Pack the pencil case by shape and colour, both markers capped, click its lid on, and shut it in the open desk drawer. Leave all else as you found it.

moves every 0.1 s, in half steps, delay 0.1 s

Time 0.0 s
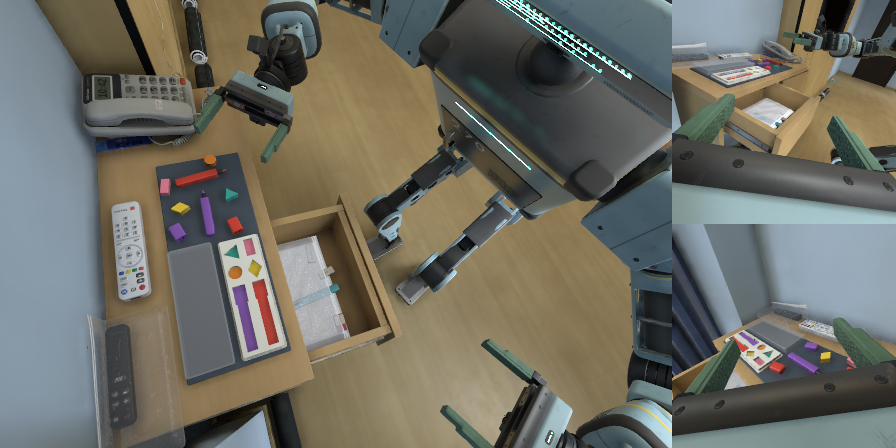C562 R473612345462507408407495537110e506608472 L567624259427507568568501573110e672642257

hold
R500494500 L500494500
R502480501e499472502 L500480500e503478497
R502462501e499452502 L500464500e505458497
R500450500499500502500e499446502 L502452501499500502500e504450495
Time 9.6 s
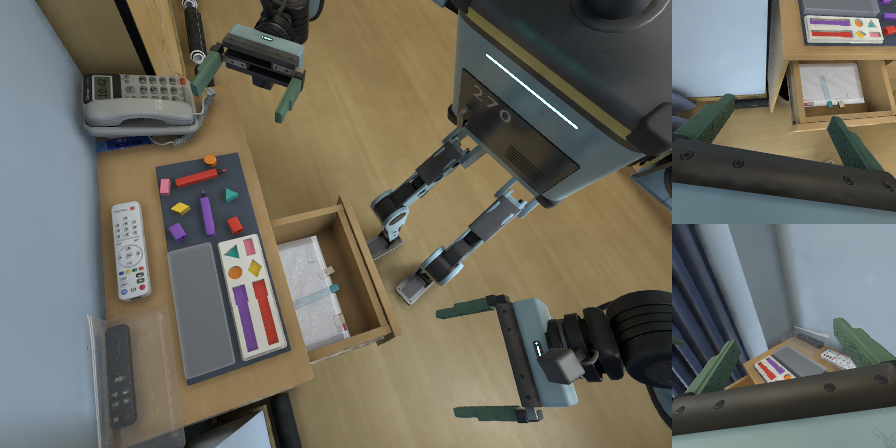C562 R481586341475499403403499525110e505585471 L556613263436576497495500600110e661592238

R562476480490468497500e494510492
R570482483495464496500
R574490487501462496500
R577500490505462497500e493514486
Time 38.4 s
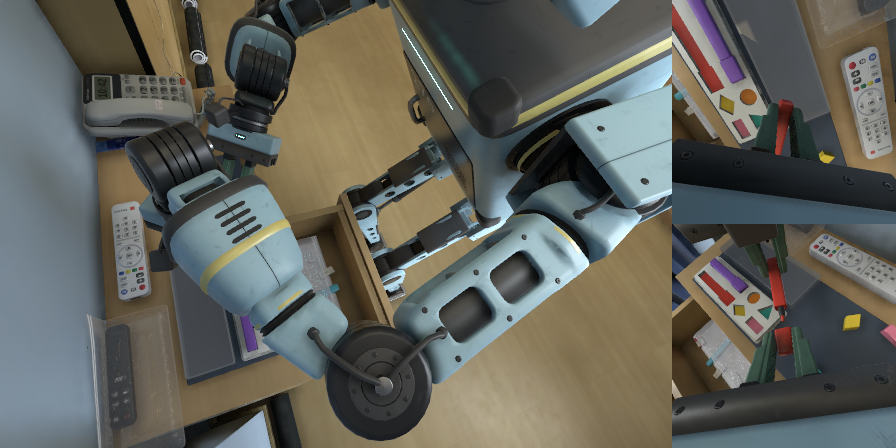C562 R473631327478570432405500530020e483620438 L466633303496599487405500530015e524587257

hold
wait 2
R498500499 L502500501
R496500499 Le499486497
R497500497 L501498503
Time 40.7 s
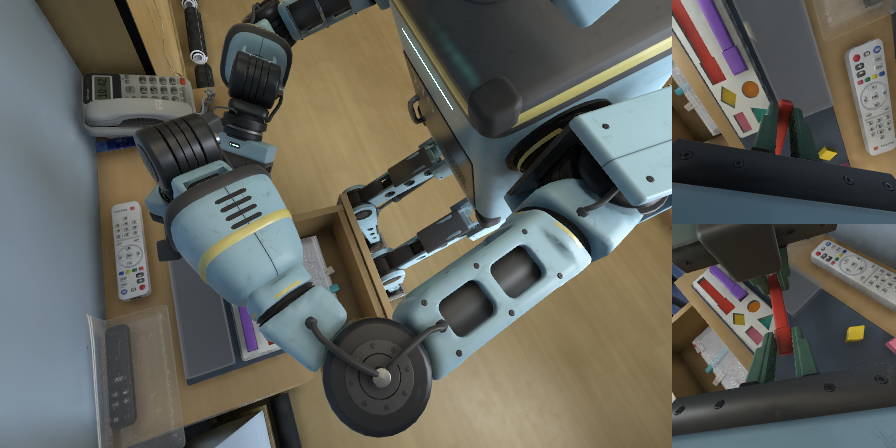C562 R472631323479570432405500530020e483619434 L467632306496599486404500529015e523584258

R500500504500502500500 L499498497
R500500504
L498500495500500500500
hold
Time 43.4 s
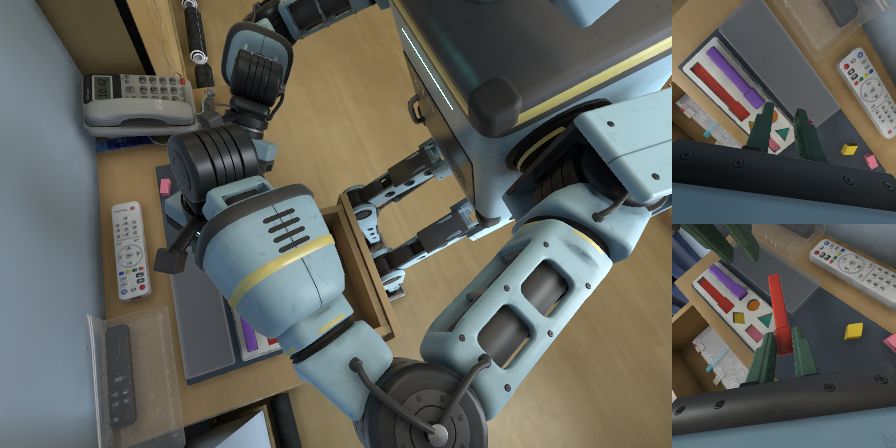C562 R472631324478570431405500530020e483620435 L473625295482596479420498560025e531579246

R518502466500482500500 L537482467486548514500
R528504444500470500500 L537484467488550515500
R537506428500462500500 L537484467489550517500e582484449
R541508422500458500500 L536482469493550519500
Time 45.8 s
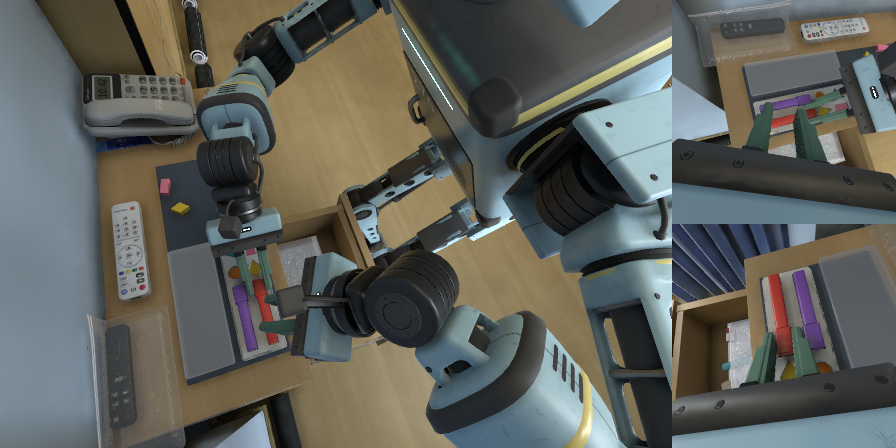C562 R490642292523570432405500468020e483616406 L495614277436577507511500599025e589573222

hold
R502500501500500500510
R502500501500500500505
R500502500
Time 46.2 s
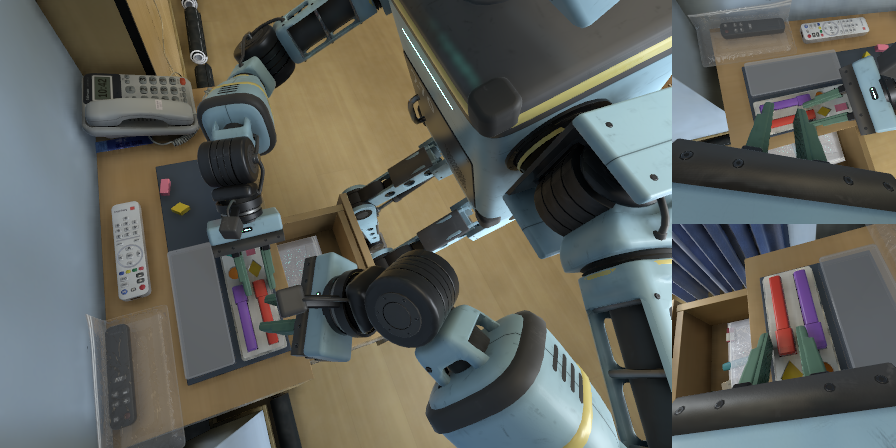C562 R490642292523570432405500468030e483616406 L495614277436577507511500599025e589573222

hold
R500500500
R499486502500502500500
R499464504
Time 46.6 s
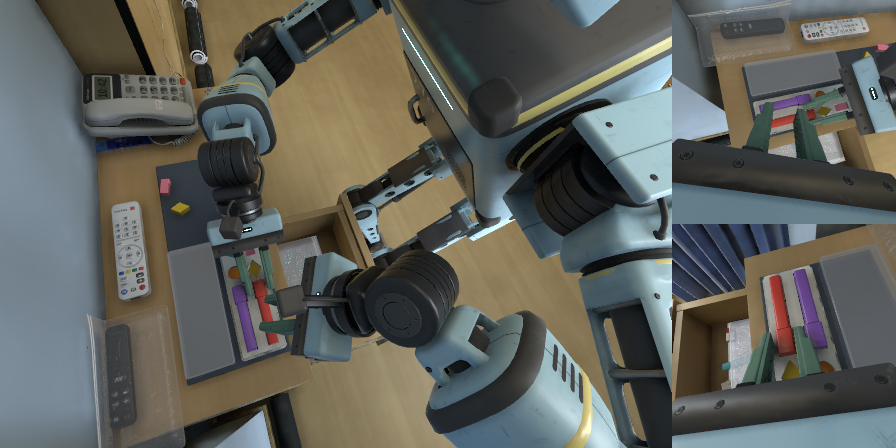C562 R490642292523570432405500468025e483616406 L495614277436577507511500599025e589573222

R483458517500514500500
R457468539502532501500
R439484556504544500500
R435494562504548500500
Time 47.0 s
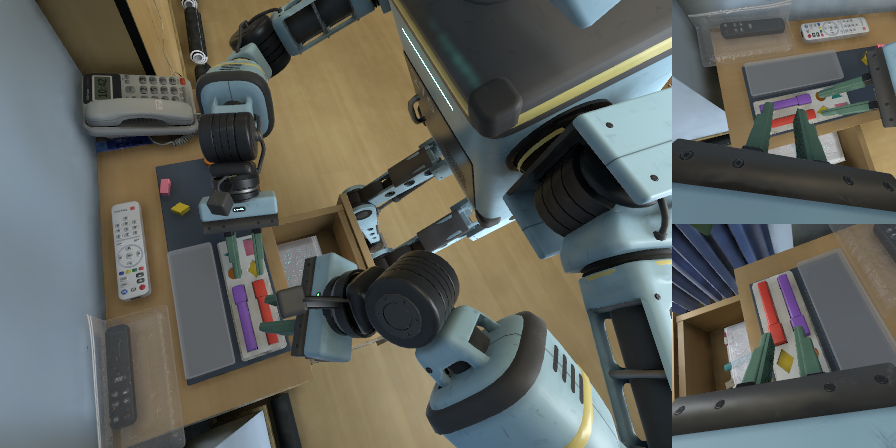C562 R483634298511571430401500484025e480614410 L495614277436577507511500599025e589573222

R434498564504548500500
R434498564504548500500
R434500564505550498500
R434500564505550498500
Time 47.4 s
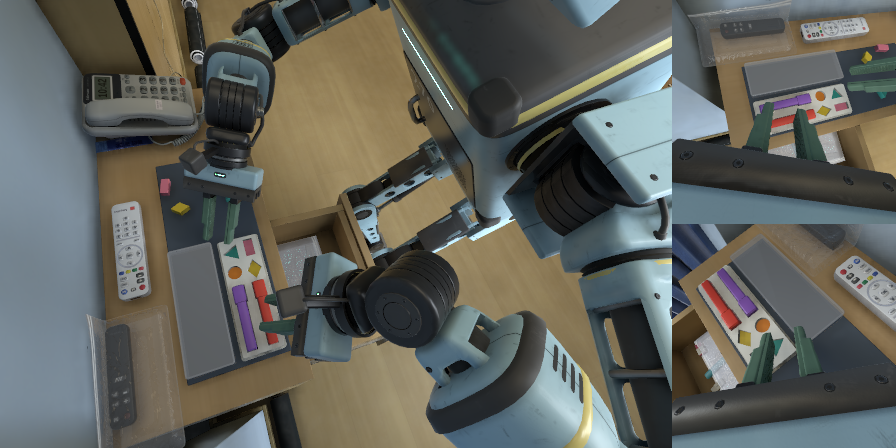C562 R469634312485573433402500522025e480616422 L495614277436577507511500599025e589573222

R436500565504550500500
R435500567503550499500
R445500558503542497500
R457500545503532497500
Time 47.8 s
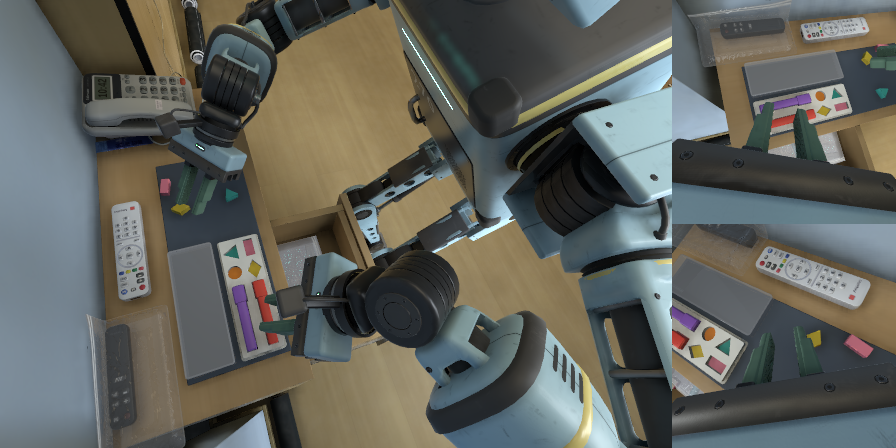C562 R454633327463575445417501556025e481617430 L495614277436577507511500599025e589573222

R475500527503520499500
hold
hold
hold
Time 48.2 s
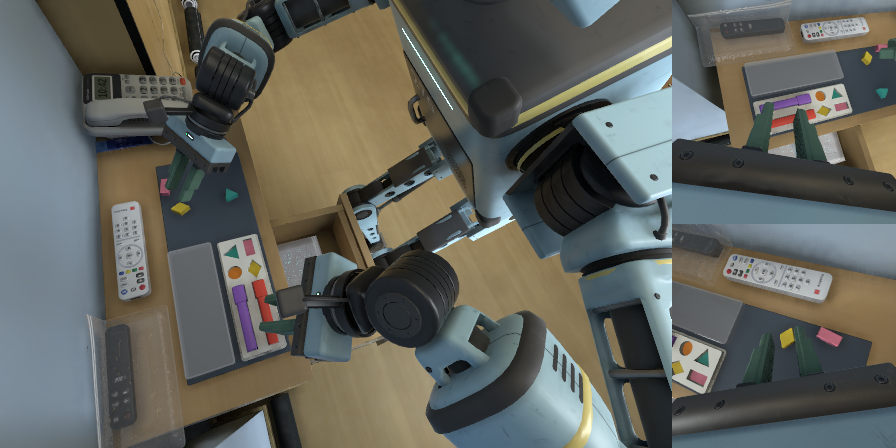C562 R450633332458576451425500566025e481617432 L495614277436577507511500599025e589573222

hold
R496524494500500500506
R492544488500502500500
R489544489
R493532491
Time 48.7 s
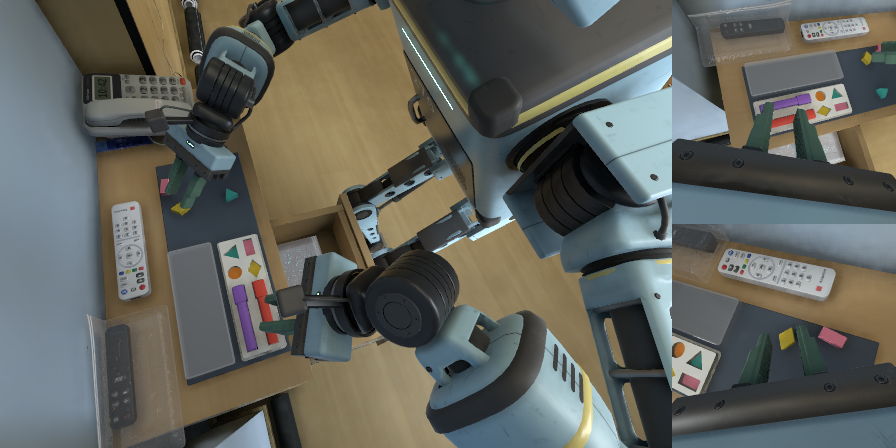C562 R449638330457576451425500566031e482619431 L495614277436577507511500599025e589573222

R498522495
R499512497
hold
hold
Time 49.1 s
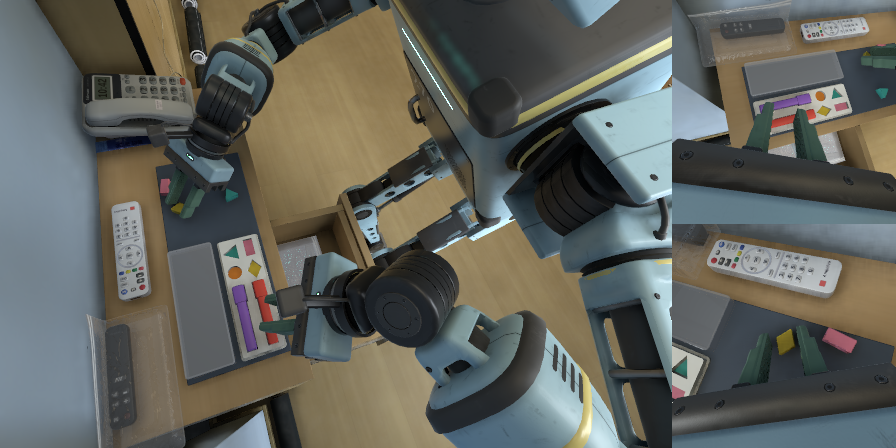C562 R448644329457576451425500567031e483621430 L495614277436577507511500599025e589573222

hold
R500500500500500500483
hold
hold
hold
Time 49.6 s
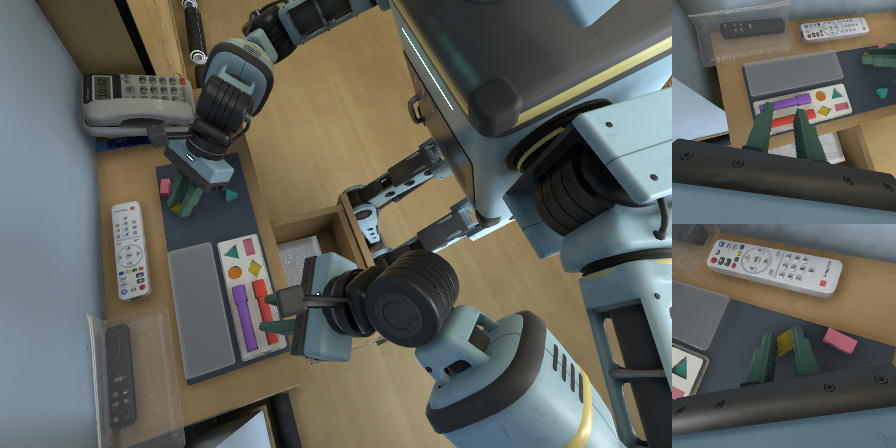C562 R448644329457576451425500566019e483621430 L495614277436577507511500599025e589573222

R501486498500498500500
R504464495500494500500
R517458485499480502500
R534472473500458500500
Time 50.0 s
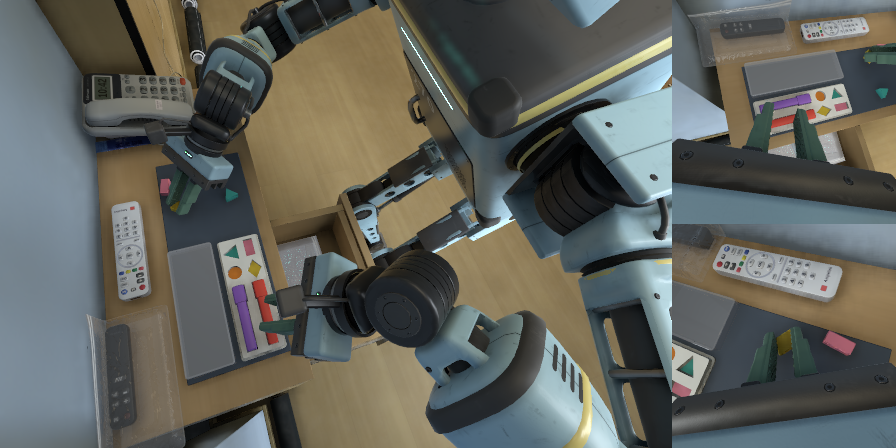C562 R448640329458576450424500565018e482619430 L495614277436577507511500599025e589573222

R544484464500446500500
R548494461500442500500
R548496461500442500500
R549498463500442500500
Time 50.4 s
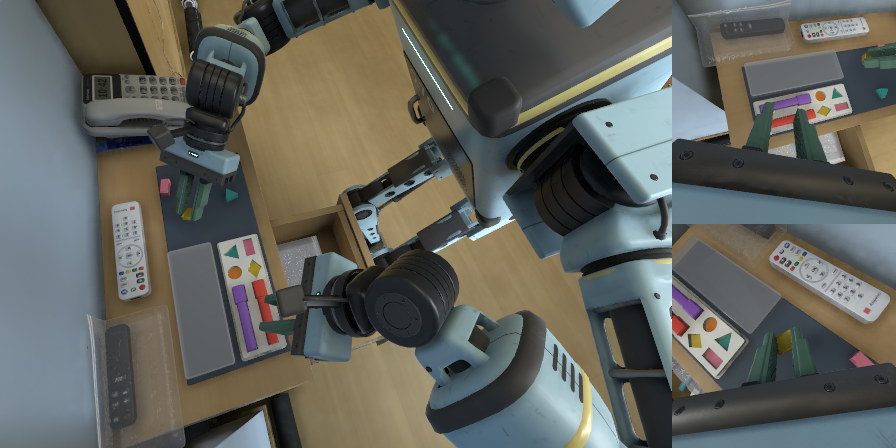C562 R457636321479576439406500533018e479615429 L495614277436577507511500599025e589573222

R548498465500442500500
R548498465500442500500
R548496465500442500500
R549498468500440500500
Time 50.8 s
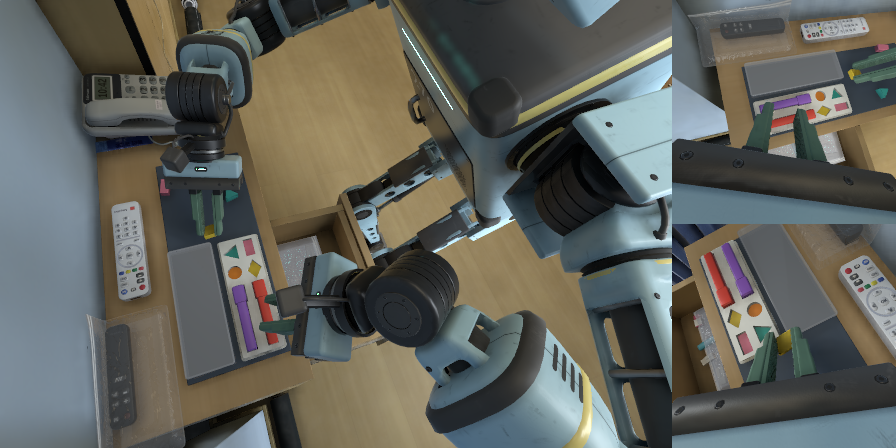C562 R468635313507576435401500489018e477611423 L495614277436577507511500599025e589573222

R548498470499440502500
R547498469499442502500
R547500469500442500500
R546502471502442501500
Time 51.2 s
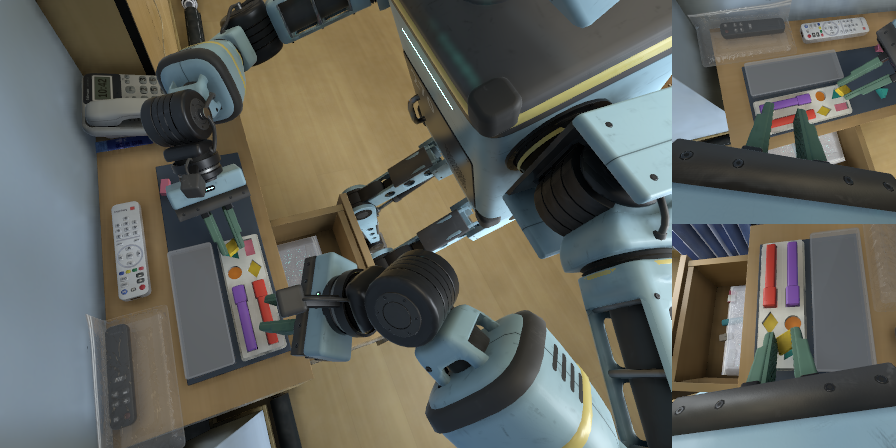C562 R479635306535576445416500446018e476608411 L495614277436577507511500599025e589573222

R537512476501452503500
R523526485499470502500
R510528495500486500500
R503514499500496500500
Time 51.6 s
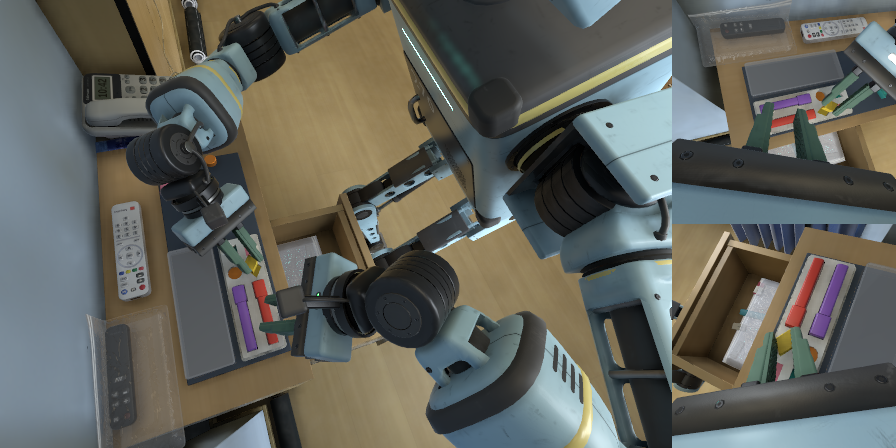C562 R487637301552576461439500421018e479605397 L495614277436577507511500599025e589573222

hold
R500500500
hold
R499502502
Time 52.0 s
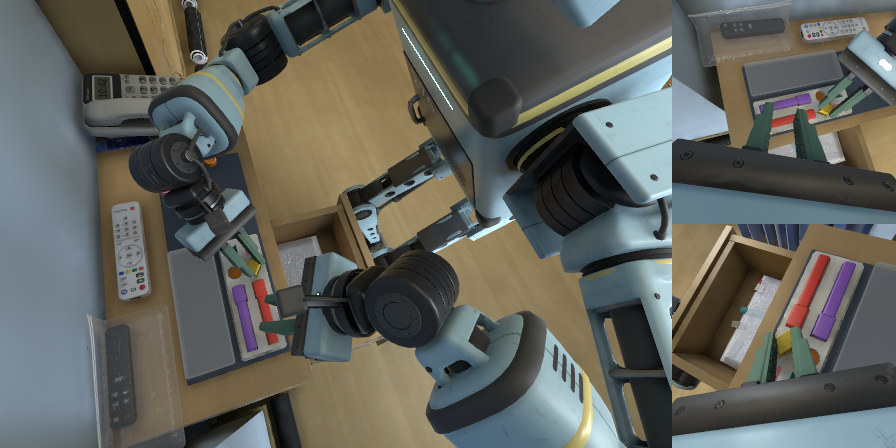C562 R487639301552576462441500419018e479605396 L495614277436577507511500599025e589573222

R501506503500498500500
R501508503
R502508501
R500508500
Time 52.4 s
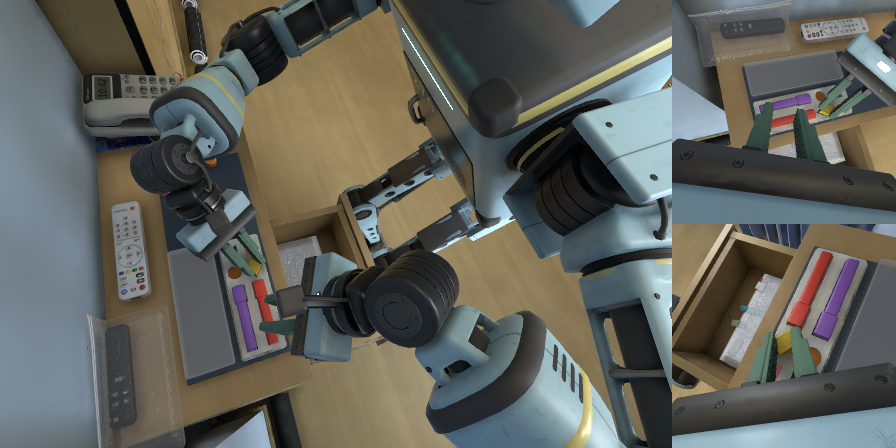C562 R487640301553576462441500419018e480606396 L495614277436577507511500599025e589573222

R500508500
R500508500
R500506500
R500504500
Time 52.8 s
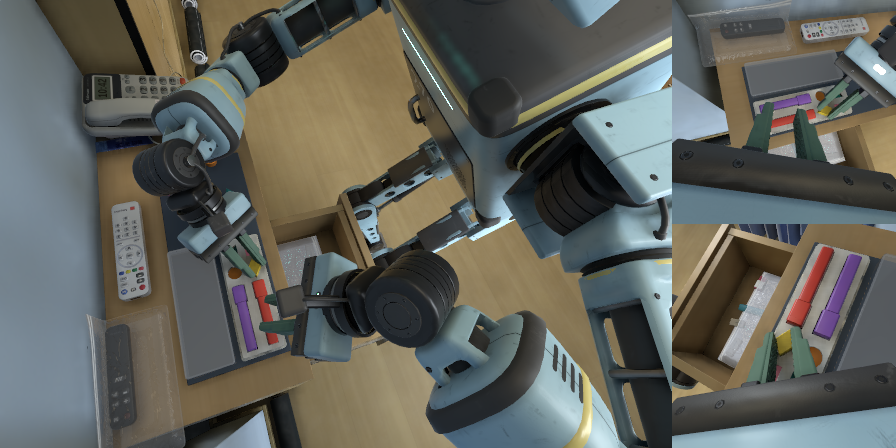C562 R487642301553576462441500419018e480607396 L495614277436577507511500599025e589573222

hold
hold
R500498500
R500492500
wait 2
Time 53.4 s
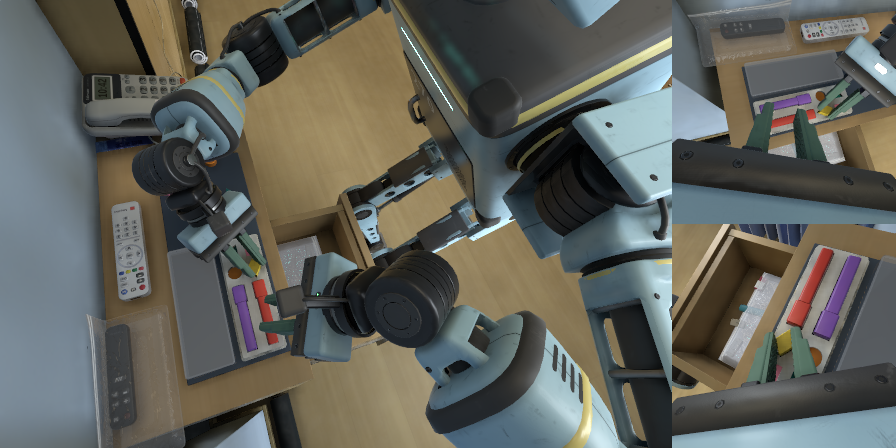C562 R487641301553576462441500419018e480606396 L495614277436577507511500599025e589573222

R499504502
R498506499
R500508500
R500506500
